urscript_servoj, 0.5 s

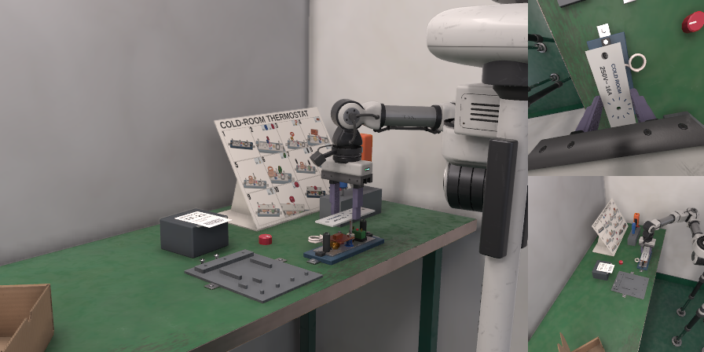R joints 76 98 -80 129 -77 93 -39, 596 -65 893, 0 0 -100, 100 6 0, 49. Torso joints 553. Base. Camera -295 1022 1284, 71 -67 -21, -68 -73 -1
servoj([1.3305, 1.7147, -1.3878, 2.2564, -1.3376, 1.6190, -0.6857])
rq_move(141)
set_torso([0.553])
set_base([0.000, 0.000, 0.0000])

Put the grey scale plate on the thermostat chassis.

servoj([1.3299, 1.7039, -1.4123, 2.2633, -1.3614, 1.6061, -0.6827])
rq_move(159)
set_base([0.000, 0.000, -0.0001])
